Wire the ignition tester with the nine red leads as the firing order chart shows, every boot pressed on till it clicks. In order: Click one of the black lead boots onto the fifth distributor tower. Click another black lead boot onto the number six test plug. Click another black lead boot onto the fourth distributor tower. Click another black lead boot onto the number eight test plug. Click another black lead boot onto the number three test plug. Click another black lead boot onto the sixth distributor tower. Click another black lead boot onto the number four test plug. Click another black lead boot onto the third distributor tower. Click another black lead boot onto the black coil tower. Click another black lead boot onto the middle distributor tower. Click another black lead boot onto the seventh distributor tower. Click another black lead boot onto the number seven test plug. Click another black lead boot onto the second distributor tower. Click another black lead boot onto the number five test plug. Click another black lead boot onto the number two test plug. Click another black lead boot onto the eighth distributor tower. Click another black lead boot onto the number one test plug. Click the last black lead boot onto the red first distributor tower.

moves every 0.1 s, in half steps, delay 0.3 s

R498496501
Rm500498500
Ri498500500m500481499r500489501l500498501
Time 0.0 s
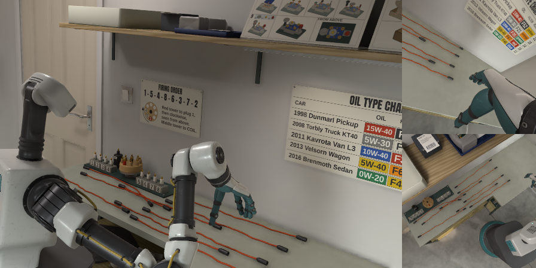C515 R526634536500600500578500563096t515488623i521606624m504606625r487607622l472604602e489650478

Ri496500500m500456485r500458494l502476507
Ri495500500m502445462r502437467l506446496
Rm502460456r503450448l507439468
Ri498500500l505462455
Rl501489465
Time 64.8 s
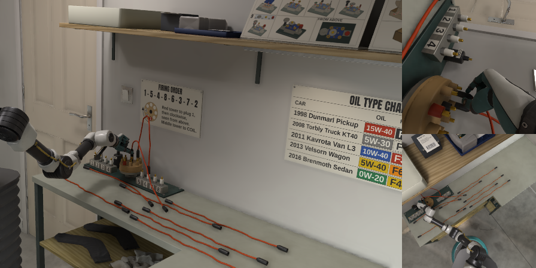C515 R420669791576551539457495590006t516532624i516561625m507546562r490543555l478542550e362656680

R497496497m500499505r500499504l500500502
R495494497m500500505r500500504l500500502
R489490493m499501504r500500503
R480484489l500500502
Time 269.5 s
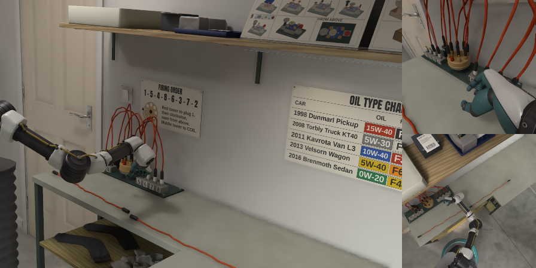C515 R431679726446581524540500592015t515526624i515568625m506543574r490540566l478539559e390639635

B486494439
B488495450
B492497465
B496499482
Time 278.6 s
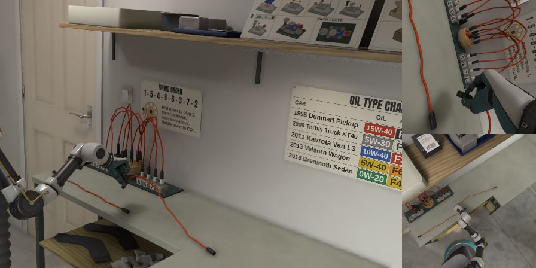C515 R429672693556583505510487599004t517533624i517558626m506545563r490543557l478541551e354669614

R465490555489486462500
R465490555488488466500
R472490546490490473500
R479492534494492482500
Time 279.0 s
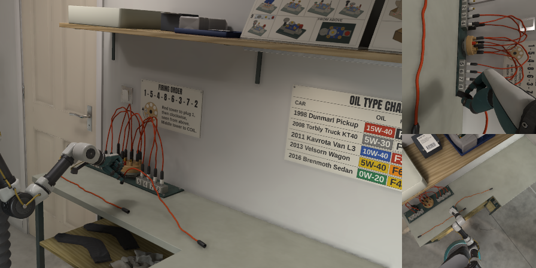C515 R424671703574567506498494600003t518533624i517558626m506545563r490543557l478541551e341676630

R487494517
R495496505
hold
hold
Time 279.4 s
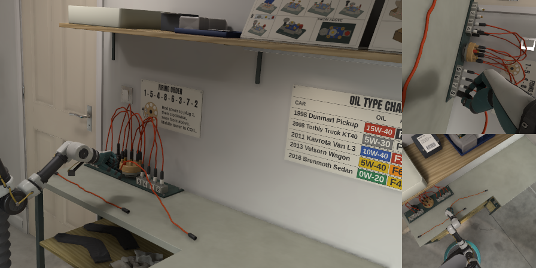C515 R419669712583555508491500600003t518533624i517558626m506545563r490543557l478541551e329678643

hold
Rt500516494i502482493r499501499 B501504504
B502514515
B503528531
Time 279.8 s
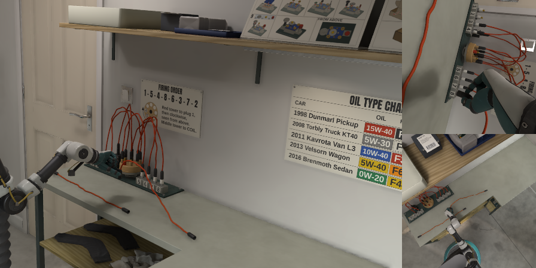C515 R419669712583554508490500600003t518533624i517558626m506545563r490543557l478541551e328678644

B504542546
B506553556
B506559562
B506559563
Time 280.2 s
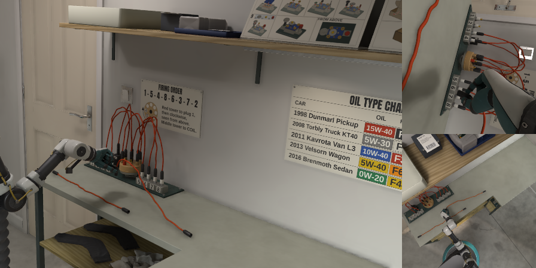C515 R410669726583555513484500599003t518533624i516558626m506545563r489543556l478541551e324678651

B505554558
B505546549
B503534537
B502519522
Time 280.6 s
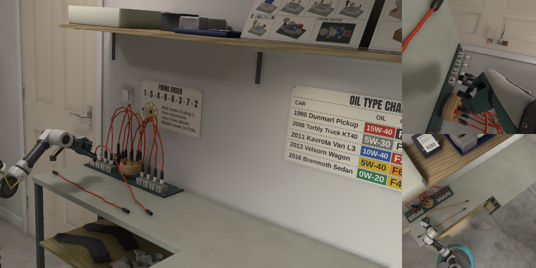C515 R375669769579554528467501594003t518533624i516558626m506545563r489543556l478541551e305678677

Rt499516495
hold
R505500497500500500500
hold
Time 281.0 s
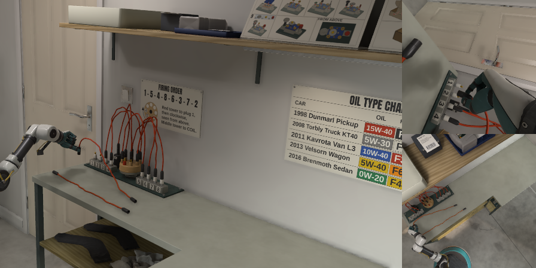C515 R354669787576554535458501591003t518533624i516558626m506545563r489543556l478541551e292678691

R491494504
hold
hold
hold
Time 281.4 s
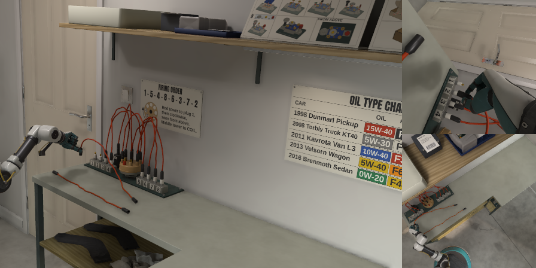C515 R356669786576554535458500591004t517533624i516557626m506545563r489543556l478541551e293678691

hold
hold
hold
hold
